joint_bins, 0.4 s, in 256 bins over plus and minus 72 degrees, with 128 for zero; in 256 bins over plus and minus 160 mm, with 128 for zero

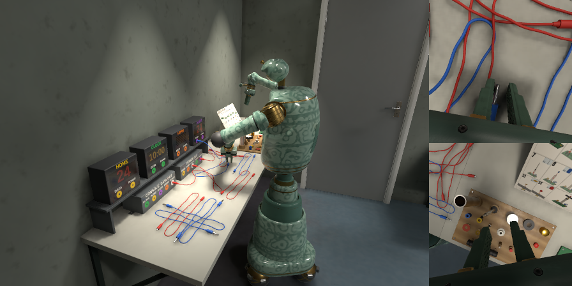R joints 55 87 -28 98 140 -122 18, 409 -502 355, 20 15 -97, 60 -80 0, 29. L joints 69 12 -101 91 74 -62 29, 398 -67 21, 9 -36 -93, -97 -25 0, 20. Torso joints 352. Base. Camera -164 1469 753, 38 -86 -34, -92 -40 -2

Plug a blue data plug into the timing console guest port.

128 128 128 128 128 128 128 68 127 128 128 128 127 128 128 46 128 128 128 128
